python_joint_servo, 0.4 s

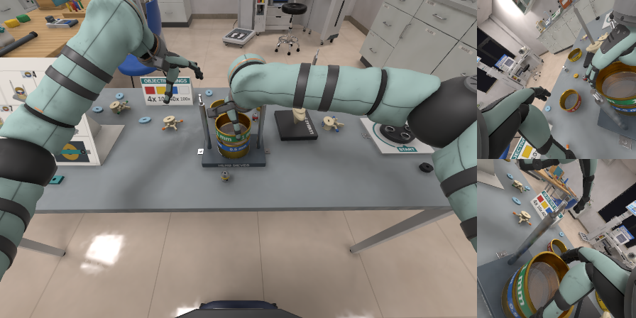R joints 107 38 -80 87 85 -78 86, 625 16 123, 0 0 -100, 96 27 0, 81, tips 13 -17 100, 18 93 102, 4 93 104. L joints 83 44 -31 79 93 -100 41, 678 146 195, 0 0 -100, -87 50 0, 81, tips 13 28 92, 18 -106 92, 3 -108 94. Torso joints 136. Base. Head 0 36. Camera 224 1 475, 62 0 -79, 0 -100 0
right.servo_j([1.867, 0.664, -1.400, 1.521, 1.491, -1.356, 1.507])
right.gripper.move(0.081)
right.move_thumb(0.013, -0.017, 0.100)
right.move_index(0.018, 0.093, 0.102)
right.move_middle(0.004, 0.093, 0.104)
left.servo_j([1.456, 0.768, -0.533, 1.385, 1.620, -1.745, 0.723])
left.gripper.move(0.081)
left.move_thumb(0.013, 0.028, 0.092)
left.move_index(0.018, -0.106, 0.092)
left.move_middle(0.003, -0.108, 0.094)
torso.move(0.136)
base.move(0.000, 0.000, 0.000)
head.move(0.000, 0.628)

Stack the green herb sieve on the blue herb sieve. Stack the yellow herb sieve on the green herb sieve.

right.servo_j([1.851, 0.650, -1.407, 1.503, 1.480, -1.349, 1.498])
right.move_thumb(0.011, -0.008, 0.102)
right.move_index(0.017, 0.080, 0.105)
right.move_middle(0.005, 0.082, 0.106)
left.move_thumb(0.013, 0.029, 0.092)
